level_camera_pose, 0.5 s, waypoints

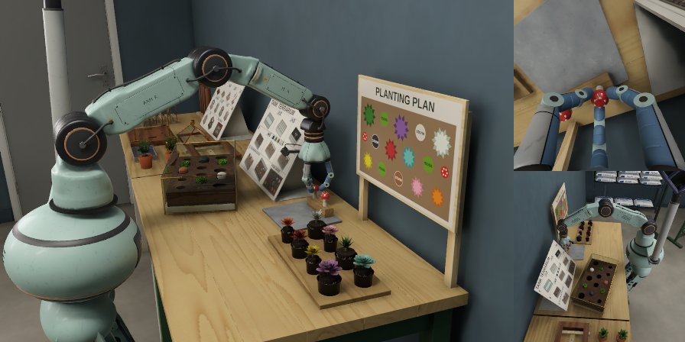R 156 552 1483, 0 100 0, 60 0 80, 23, tips 0 -19 146, 17 10 146, -17 10 146. Base. Camera 626, -1 32 95, 100 4 0
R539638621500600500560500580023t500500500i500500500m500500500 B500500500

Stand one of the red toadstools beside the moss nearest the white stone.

R539632621500600500560500580008t500507497i490494495m510494495
